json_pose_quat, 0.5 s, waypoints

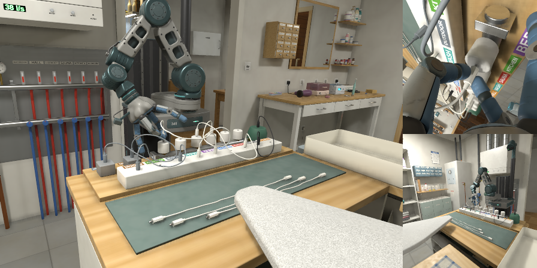R 323 -141 900, 38 52 -77, -81 58 0, 6, tips 0 -11 156, 100 0 155, 0 14 156, -99 0 155. Base. Camera 1179 -541 1180, -80 53 -28, 54 84 4
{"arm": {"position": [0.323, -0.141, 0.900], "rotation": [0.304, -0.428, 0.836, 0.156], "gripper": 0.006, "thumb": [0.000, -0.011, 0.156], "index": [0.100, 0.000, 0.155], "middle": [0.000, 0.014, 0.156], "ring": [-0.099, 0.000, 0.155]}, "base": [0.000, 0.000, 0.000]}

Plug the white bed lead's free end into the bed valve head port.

{"arm": {"position": [0.324, -0.141, 0.891], "rotation": [0.303, -0.427, 0.837, 0.156], "gripper": 0.000, "thumb": [0.000, 0.011, 0.142], "index": [0.097, 0.000, 0.156], "middle": [0.000, -0.019, 0.131], "ring": [-0.098, 0.000, 0.156]}}
